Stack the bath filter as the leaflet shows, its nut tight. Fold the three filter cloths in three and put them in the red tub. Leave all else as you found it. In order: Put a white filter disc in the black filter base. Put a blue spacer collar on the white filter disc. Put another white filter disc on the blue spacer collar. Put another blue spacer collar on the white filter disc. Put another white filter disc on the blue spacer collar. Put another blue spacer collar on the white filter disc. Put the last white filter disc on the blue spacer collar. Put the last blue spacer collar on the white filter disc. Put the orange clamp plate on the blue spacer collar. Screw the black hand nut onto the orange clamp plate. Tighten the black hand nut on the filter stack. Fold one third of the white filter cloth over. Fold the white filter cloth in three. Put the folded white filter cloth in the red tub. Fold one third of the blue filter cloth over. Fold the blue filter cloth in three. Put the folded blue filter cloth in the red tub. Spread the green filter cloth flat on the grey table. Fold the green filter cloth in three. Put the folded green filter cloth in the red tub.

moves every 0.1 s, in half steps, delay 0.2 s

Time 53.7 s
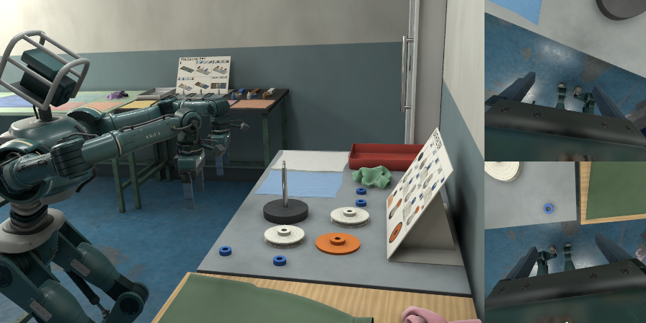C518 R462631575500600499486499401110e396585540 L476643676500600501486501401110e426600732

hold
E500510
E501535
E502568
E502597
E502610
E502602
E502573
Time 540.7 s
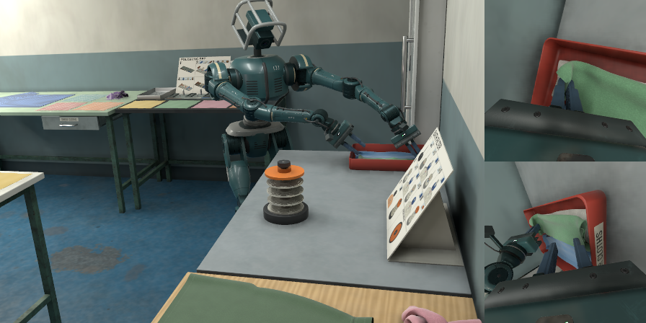C518 R616661762576562479440578515032e507620806 L671667745548580463419556515005e620610835

R493494501
R487492503e478494482 L500500500
R482488504
R475486505501500503500
R474484507
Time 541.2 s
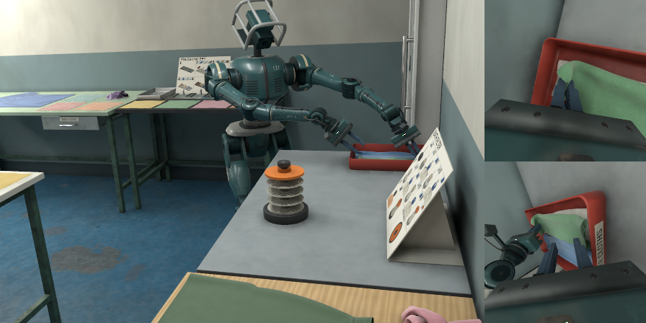C518 R614659763576562479440578515032e502619802 L671668745548580464418556516005e620610834

R473480509502500505500
R468476511501500507500
R462472512502500510500
R462470512504500511500
R464468513504500511500
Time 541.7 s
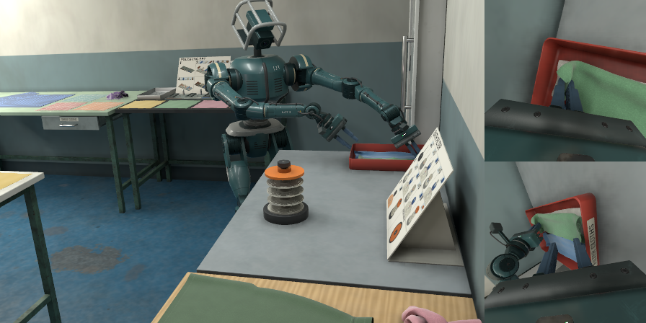C518 R606654765573566479436575516032e493617797 L671667745548580464418556516005e620610834

R467472512503500508500
R475480510501498507500
R484488505502498505500
R494494504
hold
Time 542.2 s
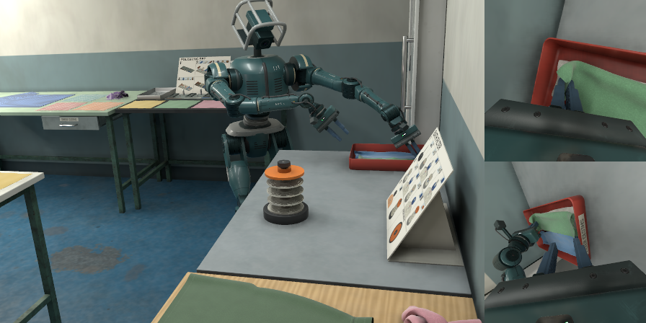C518 R598648768567572481431570518032e487613793 L671667745548580464418556516005e620610834

hold
hold
L500504500500498500500
L503508499500498500511
L505504498
L508498497498500499520
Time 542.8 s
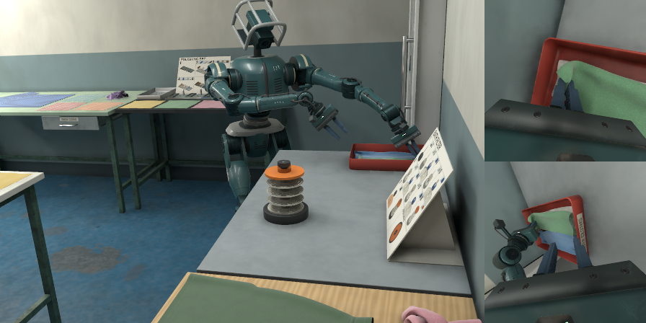C518 R598647768567572482430569518032e487612793 L671668745548580464418555515005e619610834

L511492496
L513490497500500500500
L508492497
hold
L502498501
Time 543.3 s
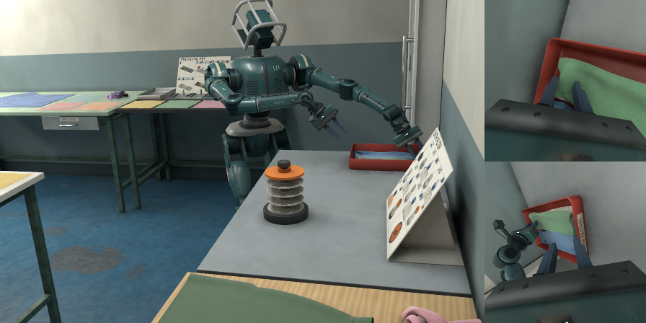C518 R598647768567572482430569518032e487612793 L674667744548580463418556515030e614611830

hold
hold
R498500499
R497500501500500500523
R490496502501500503500 L498494499
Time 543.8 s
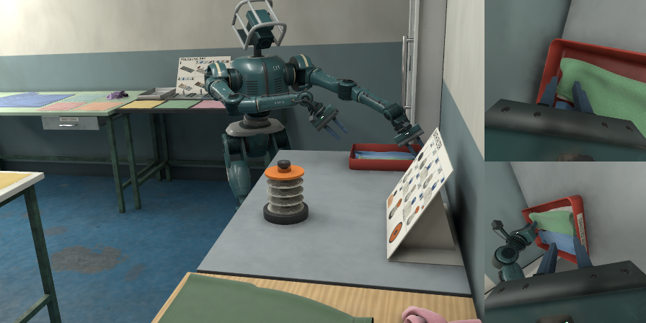C518 R598647768567572482430569518032e487612793 L674666744548580464418556515030e614611831

R480492504499500506500 L495488502
R463482506497500510500e475476487 L491478504
R448476510495498513500e463468484 L487472509
R438470511496498516500 L479464510
R433470513497498519500 L476460512499500502520
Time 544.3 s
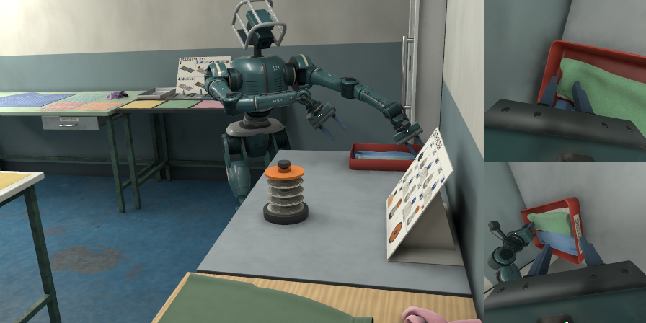C518 R592645769563575481427566517055e482608791 L673663745548580464418556515030e622607835

R430468514497498519500 L468456515500500504500e537460534
R430468514495496518500 L460450518501502507500
R430470514495496520500 L450446519500502509500
R429472511496496521515 L445444519499502511500
R423474510495494522500 L444444519499502511500
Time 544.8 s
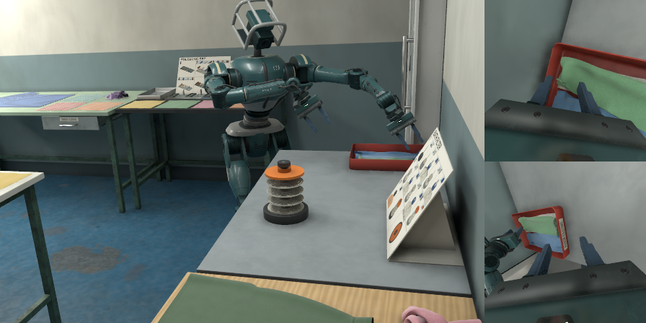C518 R576638772552583479418555514055e473602788 L665653748546581463417554515050e630600842

R419478510495490524500e456464498 L441444519501502512520
R416482511491488527500e455464500 L435446519501504512500
R414482510491488527500e456464503 L427448515501506512500
R413482508493488528500 L419452513501508512500
R413482508493486528500 L412454510502510514500
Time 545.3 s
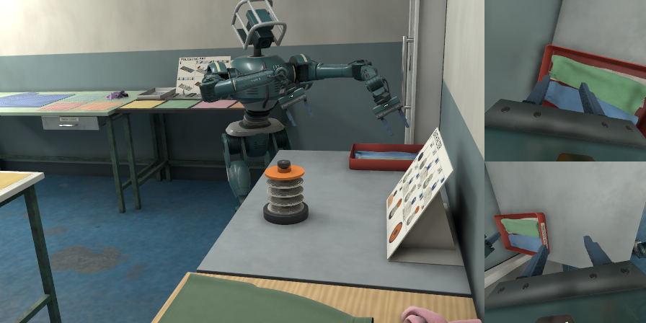C518 R556631775536590477408538505070e461593787 L650639754538584462413546517061e635592850

R418484508491488527500 L410456510502512514500
R425486507492488525500 L407456511502512514500e495476497
R444490505495492520500 L407456511502512514500e492474494
R462492503498494513500 L407454511502512514500
R481496502499498506500 L409456512502510514500
